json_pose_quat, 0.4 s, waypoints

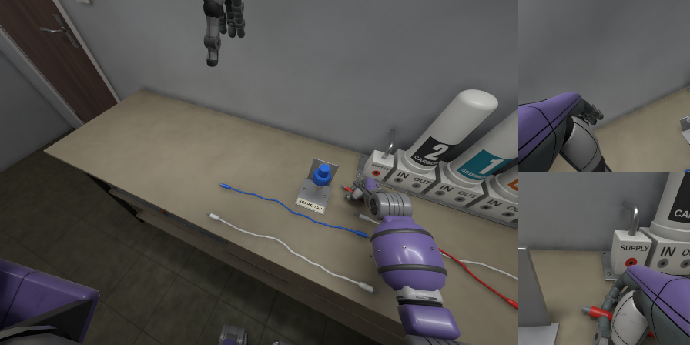R 566 -202 1, 25 39 -89, 84 -54 0, 1, tips 18 34 106, 19 56 109, 6 44 64, -10 42 57. L 460 152 472, 0 0 -100, -100 0 0, 96, tips 15 12 123, 21 -106 124, 4 -106 125, -13 -107 122. Base. Head 14 52. Camera 130 18 589, 60 15 -79, 24 -97 0
{"right": {"position": [0.566, -0.202, 0.001], "rotation": [0.115, -0.852, -0.466, -0.208], "gripper": 0.001, "thumb": [0.018, 0.034, 0.106], "index": [0.019, 0.056, 0.109], "middle": [0.006, 0.044, 0.064], "ring": [-0.010, 0.042, 0.057]}, "left": {"position": [0.460, 0.152, 0.472], "rotation": [0.001, 0.707, -0.707, 0.000], "gripper": 0.096, "thumb": [0.015, 0.012, 0.123], "index": [0.021, -0.106, 0.124], "middle": [0.004, -0.106, 0.125], "ring": [-0.013, -0.107, 0.122]}, "base": [0.000, 0.000, 0.000], "head": [0.243, 0.909]}

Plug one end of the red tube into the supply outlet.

{"right": {"position": [0.564, -0.208, 0.019], "rotation": [0.140, -0.899, -0.352, -0.219], "gripper": 0.000, "thumb": [0.022, 0.062, 0.085], "index": [0.025, 0.029, 0.084], "middle": [0.006, 0.044, 0.063], "ring": [-0.010, 0.043, 0.056]}, "head": [0.241, 0.906]}
